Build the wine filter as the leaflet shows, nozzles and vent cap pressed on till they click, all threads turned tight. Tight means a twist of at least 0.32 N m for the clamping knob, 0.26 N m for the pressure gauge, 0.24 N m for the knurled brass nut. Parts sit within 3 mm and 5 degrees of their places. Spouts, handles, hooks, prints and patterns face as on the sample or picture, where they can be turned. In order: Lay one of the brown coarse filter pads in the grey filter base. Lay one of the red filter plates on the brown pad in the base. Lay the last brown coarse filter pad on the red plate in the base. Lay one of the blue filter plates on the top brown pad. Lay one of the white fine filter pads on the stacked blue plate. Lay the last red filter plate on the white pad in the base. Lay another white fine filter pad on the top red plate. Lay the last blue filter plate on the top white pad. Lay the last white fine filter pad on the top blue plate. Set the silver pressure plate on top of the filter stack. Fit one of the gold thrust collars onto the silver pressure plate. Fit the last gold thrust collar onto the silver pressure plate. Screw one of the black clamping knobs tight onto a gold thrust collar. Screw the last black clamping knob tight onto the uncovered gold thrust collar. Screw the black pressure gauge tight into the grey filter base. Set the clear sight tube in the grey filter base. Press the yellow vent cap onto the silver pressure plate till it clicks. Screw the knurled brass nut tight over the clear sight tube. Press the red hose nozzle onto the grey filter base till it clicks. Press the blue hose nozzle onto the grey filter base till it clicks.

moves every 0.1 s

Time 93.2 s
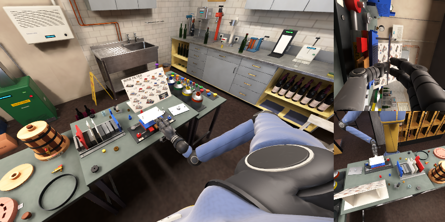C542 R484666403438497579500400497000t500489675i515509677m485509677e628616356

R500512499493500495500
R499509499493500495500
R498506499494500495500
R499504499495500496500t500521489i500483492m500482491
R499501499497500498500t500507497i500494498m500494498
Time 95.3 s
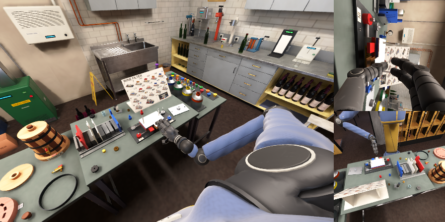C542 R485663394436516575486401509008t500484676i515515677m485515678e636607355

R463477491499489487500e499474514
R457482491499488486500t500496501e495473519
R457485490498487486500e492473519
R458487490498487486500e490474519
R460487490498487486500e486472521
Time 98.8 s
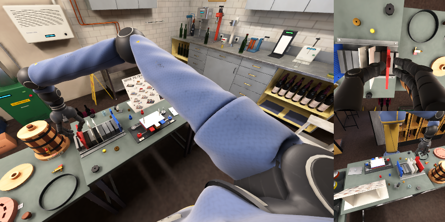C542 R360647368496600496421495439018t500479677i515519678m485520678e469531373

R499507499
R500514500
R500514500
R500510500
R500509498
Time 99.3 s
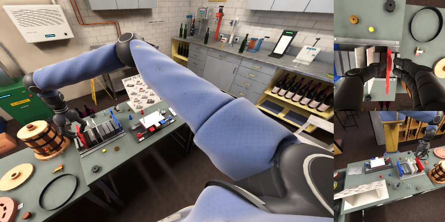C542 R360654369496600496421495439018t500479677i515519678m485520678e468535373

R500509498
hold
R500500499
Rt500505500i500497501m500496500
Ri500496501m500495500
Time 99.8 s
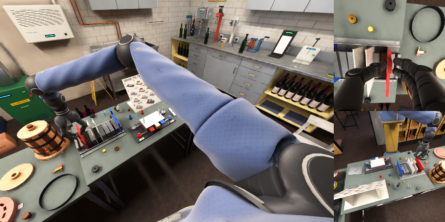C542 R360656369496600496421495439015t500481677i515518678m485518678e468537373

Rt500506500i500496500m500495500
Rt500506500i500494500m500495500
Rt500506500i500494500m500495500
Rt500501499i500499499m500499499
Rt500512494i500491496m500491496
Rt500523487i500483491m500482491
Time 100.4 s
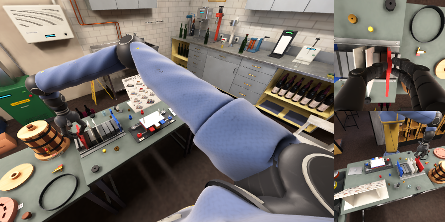C542 R360656369496600496421495439006t500485677i515514678m485514678e468537373

Rt500531482i500476488m500476488
Rt500529483i500477489m500477489
Rt500529484
hold
Rt500528484
R500497499
R500489498
R500480498
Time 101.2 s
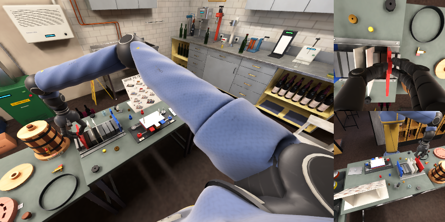C542 R360654368496600496421495439004t500487676i515513677m485513677e468536373

R500474498
R501471497e500484497
R503466494e503474496
R506461491e503463493
R508455488e507462494
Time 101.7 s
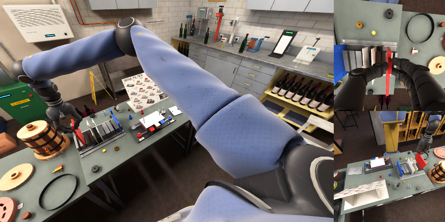C542 R362637366496600497421494439004t500487676i515513677m485513677e471521372

R511451487e513468498
R519453490501502504500e530474510
R527461494501505508500e549489525
R533477501501507512500e560506534
R535493506501508514500
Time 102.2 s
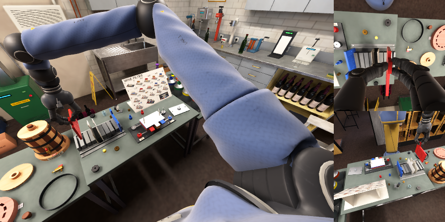C542 R373616364484599500418487444004t500487676i515513677m485513677e493511381

R534502508501509515500
R533506507502509516500
R533507506502509516500
R533506507502509516500e566524519
R533507508502510516500e565526515
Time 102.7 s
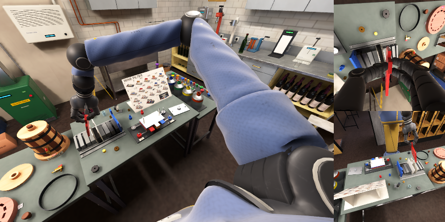C542 R391619368456589509417464458004t500487676i515513677m485513677e529522394

R534507507502509516500e567530512
R534508507502509516500e565533508
R533507508502509516500e566537505
R532507508502509516500e566541501
R532507507502509517500e568541496
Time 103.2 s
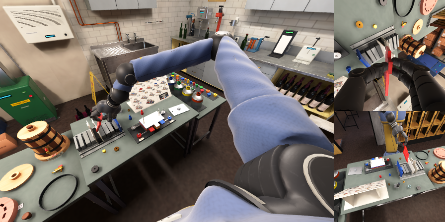C542 R409624374435572522425441471004t500487675i515513677m485514677e563539398

R532508507502509517500
R532506507502509517500
R531507507502509516500
R529507507503509515500e563551479
R527506507503508515500e557547475
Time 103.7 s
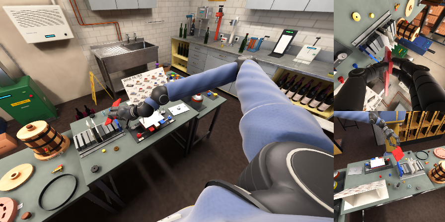C542 R426628379422550538440422480004t500488675i515514678m485514677e596563391

R525505506502507515500e551545473
R525505507503507514500e543544473
R525506507503507514500t500527486i500476489m500476489e535542474
R524506507503508515500e528541476
R525506507503508515500e519539478
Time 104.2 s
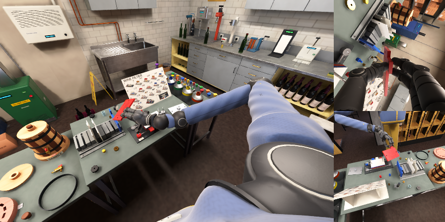C542 R441631384419529551459410486004t500488675i515514678m485514678e616584378

R526506508504508516500
R527507509504509517500
R529508509504510517500
R530508509504511517500
R530508509504511517500e499533486
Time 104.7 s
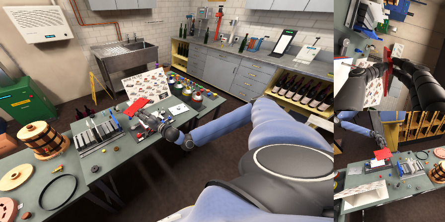C542 R458636390424505565483402487004t500488675i515514678m485513678e622603367

R529510508504510517500e496531487
R527512508504510517500e493533487
R524517506504509515500i500475487m500476488
R517522503503507511500e494535483
R508524501503504507500e498534480
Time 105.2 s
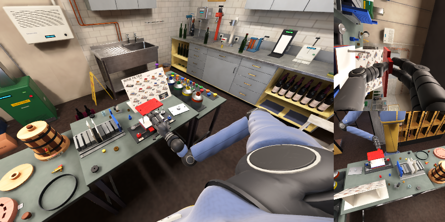C542 R474645395437483576506402484004t500488675i515514678m485513678e621618360

R502524500502502504500e500528480
R499517498e501518486
R498507498e501508493
hold
hold
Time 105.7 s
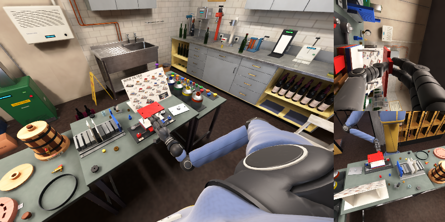C542 R474653395439480577510402482004t500488675i515514678m485513678e621627354

hold
hold
R499502498
R498507497501500499500e501508493
R498509497502501499500e502511490
R498508498e501509492
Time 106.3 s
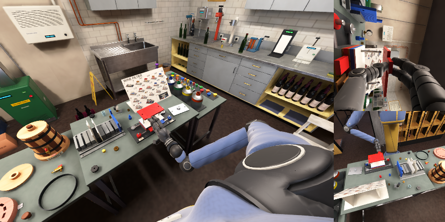C542 R474655395439480577509402481004t500488675i515514678m485513678e621630351

R498505500e503506492
R499503500t500526487e505505492
R500501501e505503494
Re505503494
R499501500
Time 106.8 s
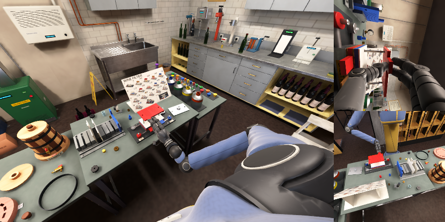C542 R473658396439480577508402481004t500488675i515514678m485513678e622634347

R499503499
R500504499
R500504498
R499502498
hold
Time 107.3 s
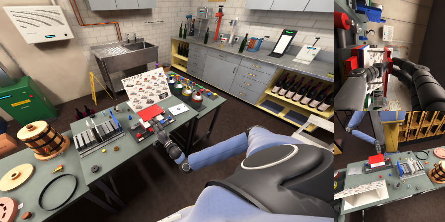C542 R473661396439480577509402481004t500488675i515514678m485513678e622635346

hold
R500498499
hold
hold
hold
R499506499498500499500
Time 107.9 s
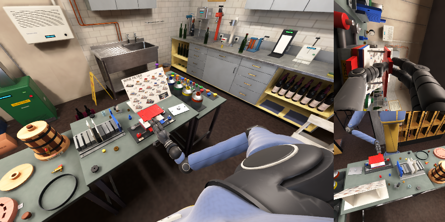C542 R473661396439481577508402482004t500488675i515514678m485513678e622635346

R499514498496500497500
R499515498494500495500
R499512499492499494500
R500510499491499493500
R500512499489500492500
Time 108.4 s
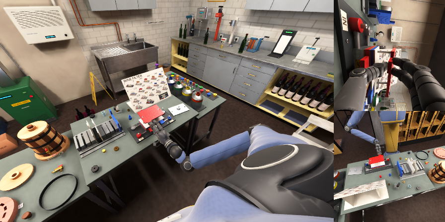C542 R473667396438496579500400495004t500489676i515516678m485515677e624633348

R499514499490500493500t500528483i500475489m500477490
R499515499492500494500t500520488i500479492m500480492
R499514500494500495500t500505497i500491497m500491497
Rt500495502i500495499m500495499
Rt500493502i500495498m500494498
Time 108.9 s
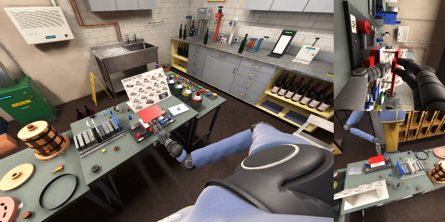C542 R474669396439505579495400503013t500492675i515527680m485526680e626630349

R497508502t500491502i500494498m500494498
hold
Ri500490498m500490498
Ri500487497m500487497
Ri500485497m500485497
Ri500484496m500483496
R497504502500499499500i500482496m500482496
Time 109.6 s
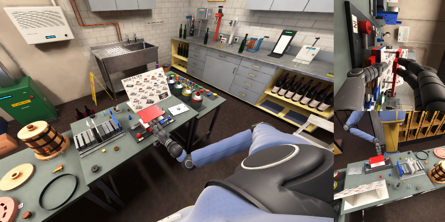C542 R474670396439506579495400504022t500485676i515529679m485528679e626630349

R497503502503500501500i500481496m500480495e497501502
R497502502505500503500i500481496m500480495
R497500502507500504500i500481495m500480494
R498499501509500504500i500482495
R498498500508500504500i500484495m500483495
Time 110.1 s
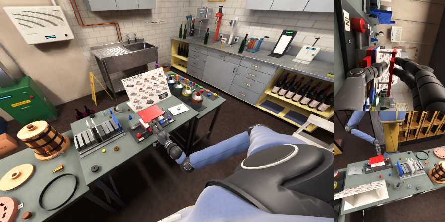C542 R473668396438491578502400491012t500485676i515520678m485518677e623634347

R499499499506500504500
R499500499504500502500t500502501i500494499m500495499
R499501499502500501500t500503501i500501501m500502501
Rt500504501i500503501m500504501
R499500499t500505500
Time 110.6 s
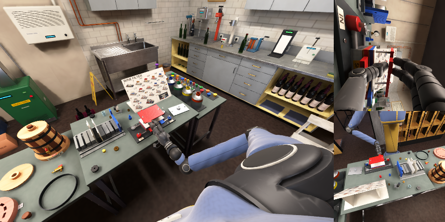C542 R473667396439484577507401485009t500487677i515519678m485517678e622636346

Rt500501499i500499499m500499500
Rt500510495i500489497m500490497
Rt500521488i500480492m500481492
Rt500528483i500475489m500476489
Rm500477490
Rt500527484
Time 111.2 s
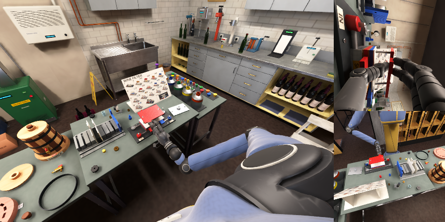C542 R473667396439484577507401485004t500490675i515517677m485516677e622636346

hold
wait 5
R500496498
R500493498
R500491499
R499489499t500524487i500474488m500476488
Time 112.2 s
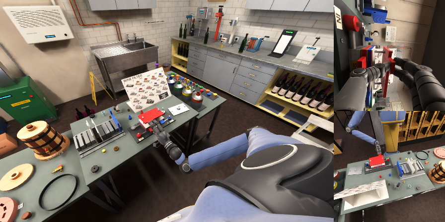C542 R473665396439484577507401485003t500492674i515519678m485517678e622636346

R499490499
R500491499
hold
R500497499
hold
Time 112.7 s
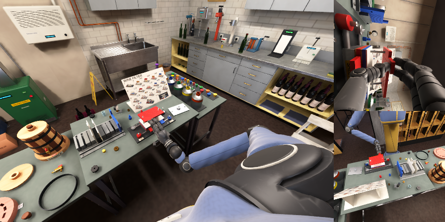C542 R473662396439484577507401485003t500492674i515519678m485517678e623634346

R500498499502500500500
hold
Rt500523488m500475488
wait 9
R499498498
Rt500522489i500473488
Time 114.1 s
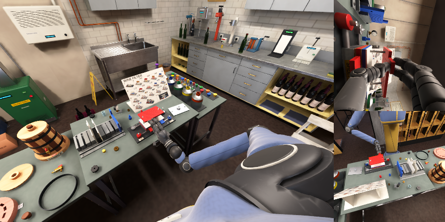C542 R473662396439483577507401484003t500492674i515518678m485517678e623635346

hold
hold
hold
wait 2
R500505499499501499500e499499502
R500512498497501498500e499499502
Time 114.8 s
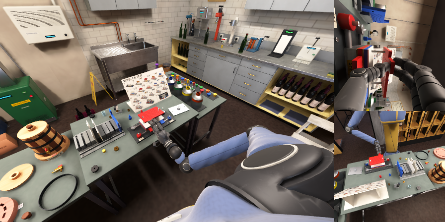C542 R473664396439485578505401486004t500491674i515518678m485516678e622635346

R499513498495500496500
R499510498493500495500
R500507498492500494500t500522489i500473487m500474487
R500506499491500494500
R500505499492500495500
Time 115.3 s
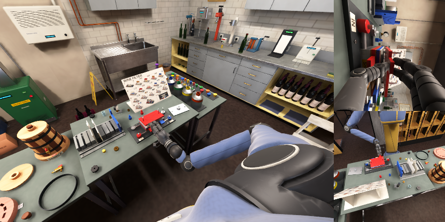C542 R473670396439503579496400501004t500491675i515517678m485516678e625631348

R499503498494500496500t500517492i500480491m500480491
R499501499t500506498i500494498m500493498
Rt500500499i500502500m500501500
Rt500499499i500503500m500502500
Rt500499499i500503500m500503500
